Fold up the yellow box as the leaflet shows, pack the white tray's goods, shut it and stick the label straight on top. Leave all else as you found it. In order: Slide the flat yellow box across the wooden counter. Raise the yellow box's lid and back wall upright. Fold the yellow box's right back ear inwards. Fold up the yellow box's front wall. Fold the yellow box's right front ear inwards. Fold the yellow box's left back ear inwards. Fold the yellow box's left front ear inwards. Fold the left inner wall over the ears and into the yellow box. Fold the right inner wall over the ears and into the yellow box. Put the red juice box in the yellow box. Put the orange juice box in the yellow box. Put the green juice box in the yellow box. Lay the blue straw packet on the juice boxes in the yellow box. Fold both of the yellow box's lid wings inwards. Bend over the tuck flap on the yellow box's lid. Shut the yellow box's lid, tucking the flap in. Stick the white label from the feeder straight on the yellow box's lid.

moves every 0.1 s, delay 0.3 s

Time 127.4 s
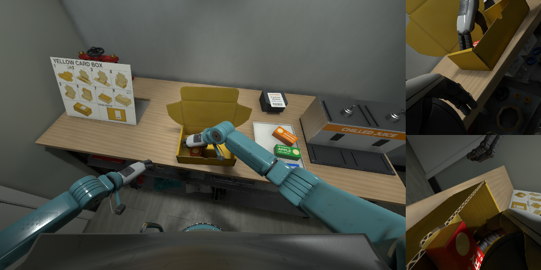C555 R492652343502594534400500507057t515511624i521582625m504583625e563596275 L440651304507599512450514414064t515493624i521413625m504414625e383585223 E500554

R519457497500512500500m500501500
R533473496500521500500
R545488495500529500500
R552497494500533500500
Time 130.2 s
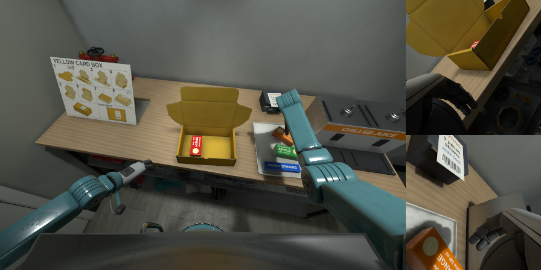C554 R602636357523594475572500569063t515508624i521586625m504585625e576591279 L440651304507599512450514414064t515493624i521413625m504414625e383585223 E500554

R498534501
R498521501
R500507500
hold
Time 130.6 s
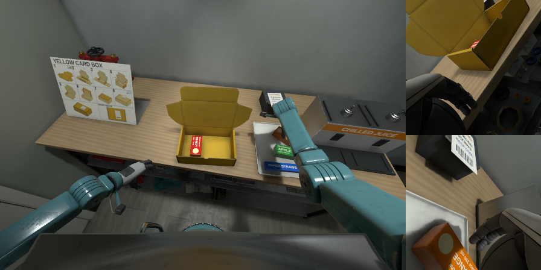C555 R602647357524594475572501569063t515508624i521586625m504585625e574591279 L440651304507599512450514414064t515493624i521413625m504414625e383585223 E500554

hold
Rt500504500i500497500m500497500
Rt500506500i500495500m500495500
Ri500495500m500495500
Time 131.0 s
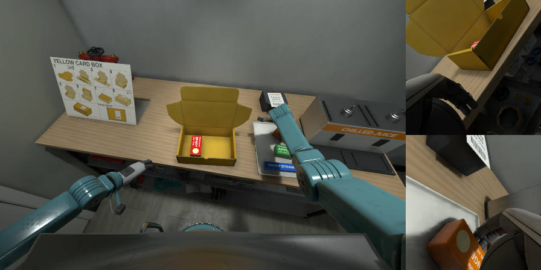C555 R602652357524594475572500570063t515508624i521586625m504585625e573591280 L440651304507599512450514414064t515493624i521413625m504414625e383585223 E500554

Rt500505500i500495500m500495500
Rt500504500i500495500m500495500
Rt500504500i500495500m500495500
Rt500504500i500495500m500495500
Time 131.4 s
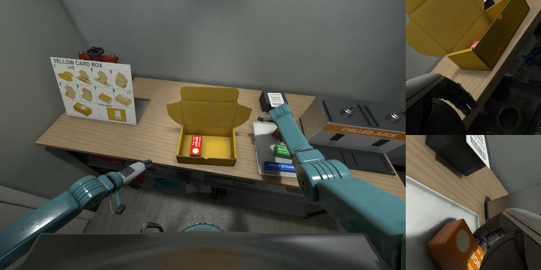C555 R602652357524594475572500570053t515513624i521581625m504581625e573591280 L440651304507599512450514414064t515493624i521413625m504414625e383585223 E500554

Rt500502500i500499500m500499500
Rt500507499i500497499m500499499
Rt500511499i500495499m500498499
hold
Rt501511499i500493499m500495499
Ri500492499
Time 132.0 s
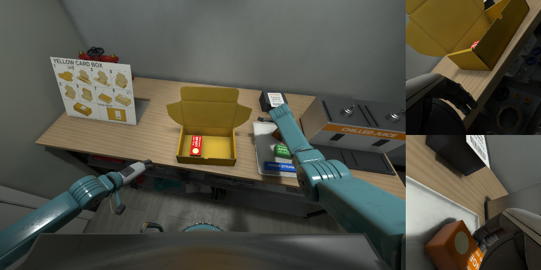C555 R602652357523594475572500570047t515515624i521577625m504577626e573591280 L440651304507599512450514414064t515493624i521413625m504414625e383585223 E500554

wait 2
R500478501
R498456500
R491448496501494499500
R480456490500487500500
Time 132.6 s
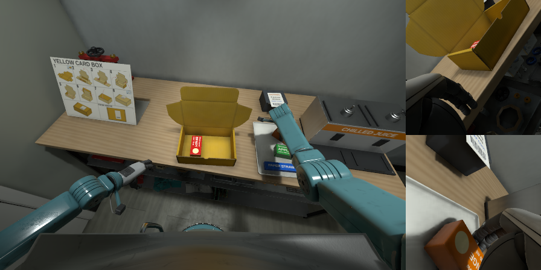C555 R602651357523594475572501570045t516517624i521577625m504577625e573591280 L440651304507599512450514414064t515493624i521413625m504414625e383585223 E500554

R467472484499478500500e509517473
R456487479499471500500e510519466
R451496476499467500500
R451497476500466500500
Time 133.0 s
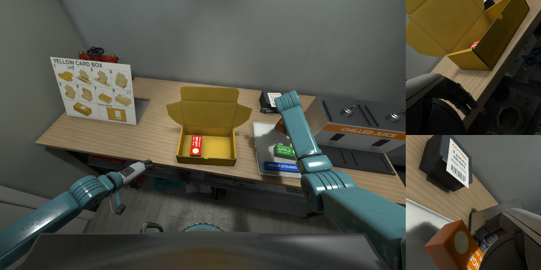C555 R596632355527594479562500578045t516517625i521577625m504577625e576595275 L440651304507599512450514414064t515493624i521413625m504414625e383585223 E500554

R450497476500466500500
R451497476500467500500
R451498476499467501500
R451498478499467501500
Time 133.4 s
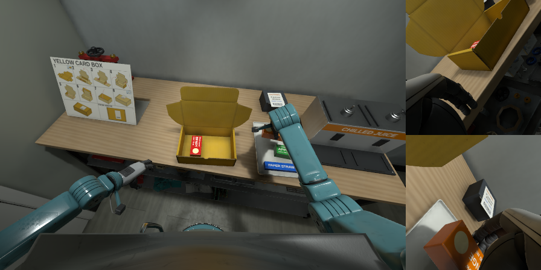C555 R576629346534594494519500598045t516517625i521576625m504576625e580602261 L440651304507599512450514414064t515493624i521413625m504414625e383585223 E500554

R452499484500466500500
R453500492500466500500
R453501499499466501500
R454502504499467501500
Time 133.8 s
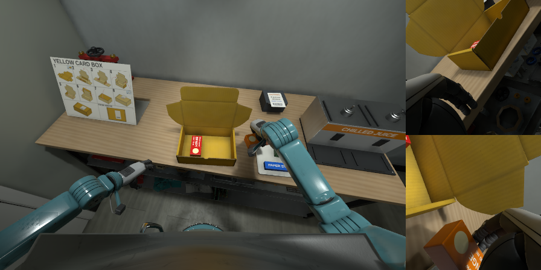C555 R556628337533594510471500596045t516517625i521576625m504576625e584604251 L440651304507599512450514414064t515493624i521413625m504414625e383585223 E500554

R454502506500467501500
R454502507500466501500
R455502507500466501500
R455503508500467501500
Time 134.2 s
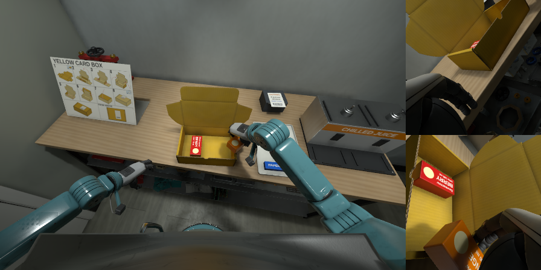C555 R536629337525594524429501571045t516517625i521576625m504576625e586602255 L440651304507599512450514414064t515493624i521413625m504414625e383585223 E500554

R457509508500468501500
R462519507500472501500
R476534504500482501500
R488543502
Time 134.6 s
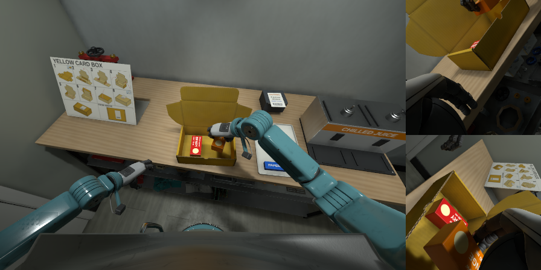C555 R516631340510594533404501529045t516517625i521576625m504576625e584597267 L440651304507599512450514414064t515493624i521413625m504414625e383585223 E500554

R489531501500498500500
R482512501
R477500502
R481500501
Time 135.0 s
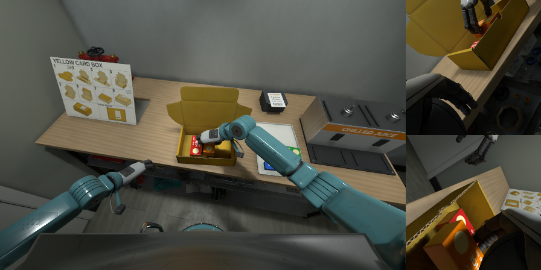C555 R506645341502594534400500507045t516517625i521576625m504576625e577596272 L440651304507599512450514414064t515493624i521413625m504414625e383585223 E500554

R501498500
R521498499
R521504499t499511498i499494499
R508511499
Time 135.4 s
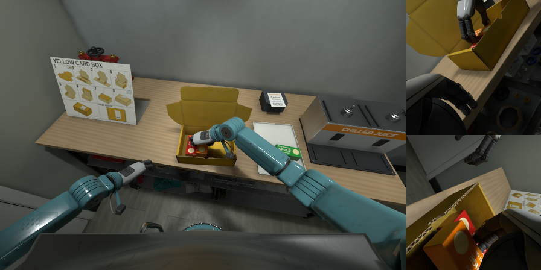C555 R499646342502594534400500506045t516516625i521576625m504576625e570596274 L440651304507599512450514414064t515493624i521413625m504414625e383585223 E500554

R500515500
R498514500
R499509500
hold
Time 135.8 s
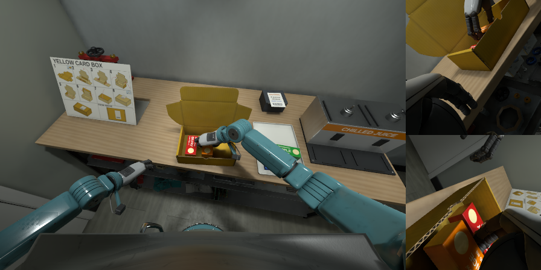C555 R505649341502594534400500506045t515516624i521576625m504576625e574597272 L440651304507599512450514414064t515493624i521413625m504414625e383585223 E500554

hold
hold
Rt500509499i500496500m500498500
Rt500503500i500499500m500499500
Rt500499500i500501500m500501500
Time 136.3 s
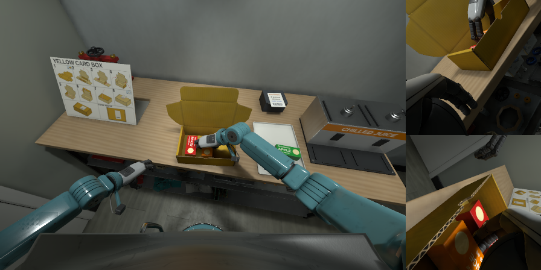C555 R505652341502594534400500506045t515516624i521576625m504576625e573597272 L440651304507599512450514414064t515493624i521413625m504414625e383585223 E500554

Rt500499500i500501500m500501500
R500500500t500498500i500502500m500502500
Rt500498500i500502500m500503500
Rt500496500i500504500m500506500
Rm500507500
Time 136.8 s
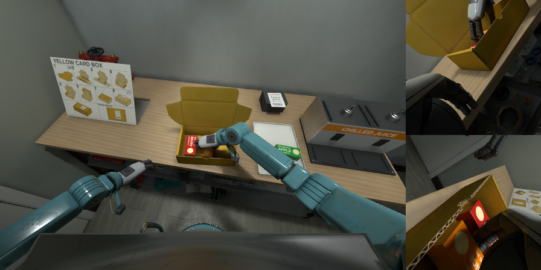C555 R505652341502594534400500506049t515514624i521578625m504577626e573597272 L440651304507599512450514414064t515493624i521413625m504414625e383585223 E500554

Rt500498500i500503500m500506499
Rm500504499
hold
hold
R500478500t500497500i500503500m500505500
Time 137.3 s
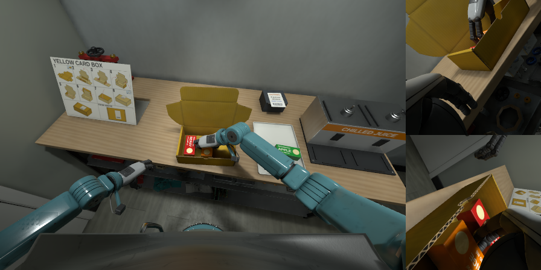C555 R505652341502594534400500506057t515511624i521582625m504583625e573597272 L440651304507599512450514414064t515493624i521413625m504414625e383585223 E500554

R501456500500501500500
R510449499500505500500m500501501
R520457497500511500500
R535473495500519500500m500498500
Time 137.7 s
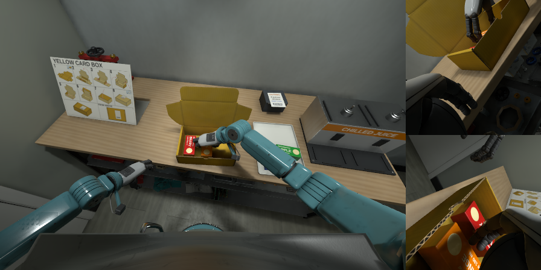C555 R505646341502594534400500507061t515509625i521584625m504587625e574597272 L440651304507599512450514414064t515493624i521413625m504414625e383585223 E500554

R546488493500525500500
R552496493500528500500m500499500
R553497493500529500500e519508469
R553497493499529500500e515507470
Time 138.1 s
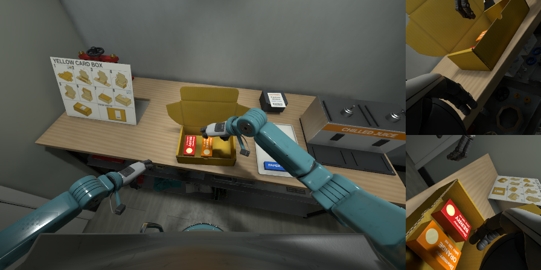C555 R516631340509594533404500527063t515508624i521585625m504587625e582595270 L440651304507599512450514414064t515493624i521413625m504414625e383585223 E500554

R552497494499529500500
R553498495500529499500
R553499496500529499500
R553500498500529499500
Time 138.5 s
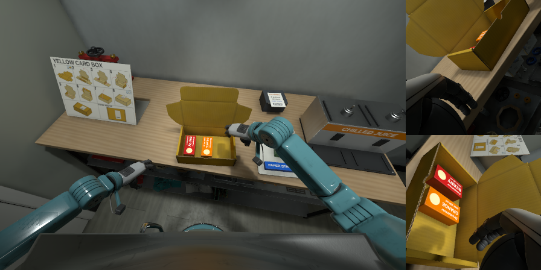C555 R539629336521594526423500564063t515508624i521585625m504586625e592599257 L440651304507599512450514414064t515493624i521413625m504414625e383585223 E500554

R553502500500529499500
R554503501500529500500
R554503502500529500500
R554503502500528499500
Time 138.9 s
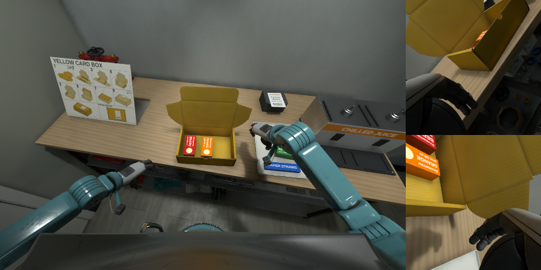C554 R562628335531594515457500590063t515508624i521585625m504586625e596599248 L440651304507599512450514414064t515493624i521413625m504414625e383585223 E500554

R552504502500528499500
R545514501500524499500
R534523501500518500500
R519518500500510500500
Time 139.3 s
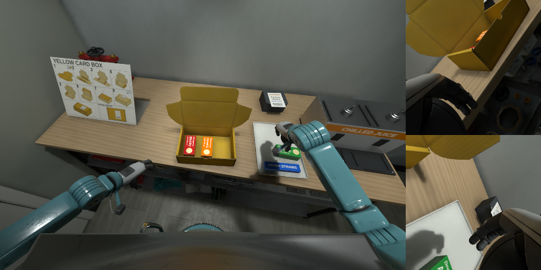C555 R585630335534594501498500600063t515508624i521585625m504586625e597600245 L440651304507599512450514414064t515493624i521413625m504414625e383585223 E500554

R507507500500504499500
R500501500
hold
hold
